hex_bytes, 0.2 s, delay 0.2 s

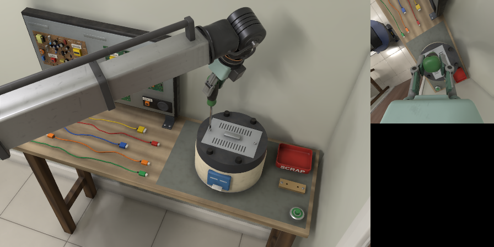R 74 664 750, -24 94 25, 71 0 70, 32. Base. Camera 986, 0 73 68, 100 0 0

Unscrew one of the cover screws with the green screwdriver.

8067F580361A7FED21FFF800800800
